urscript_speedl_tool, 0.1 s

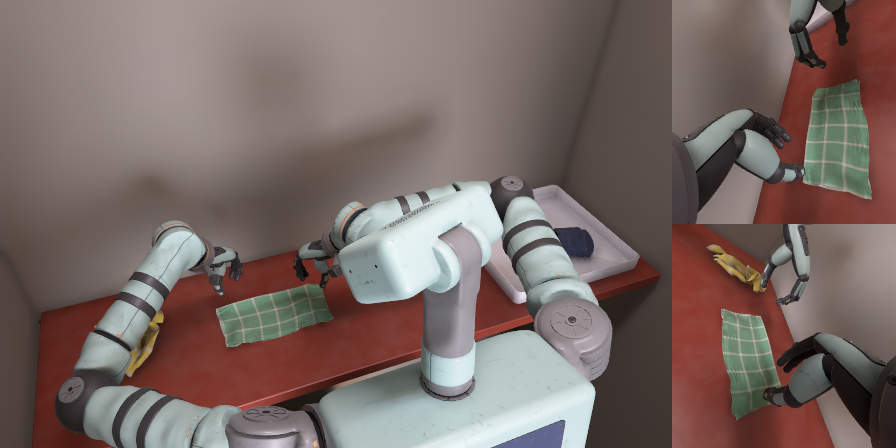R -55 818 820, 0 100 0, -85 0 53, 34, tips 12 17 105, 18 63 106, 3 63 106. L -232 818 811, 0 100 0, -45 0 -89, 35, tips 13 -16 105, 18 -63 105, 3 -63 105. Base. Camera 947, -1 63 77, 100 1 0

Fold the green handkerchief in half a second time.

speedl(in_tool([0.039, 0.048, 0.063, -0.07, 0.05, -0.67]), a=5) # right
rq_move(148) # right
set_thumb([0.000, 0.000, 0.000]) # right
set_index([0.000, 0.000, 0.000]) # right
set_middle([0.000, 0.000, 0.000]) # right
speedl(in_tool([0.018, -0.072, 0.060, 0.00, 0.00, 0.52]), a=5) # left
rq_move(144) # left
set_thumb([0.000, 0.000, 0.000]) # left
set_index([0.000, 0.000, 0.000]) # left
set_middle([0.000, 0.000, 0.000]) # left
set_base([0.000, 0.000, 0.00])
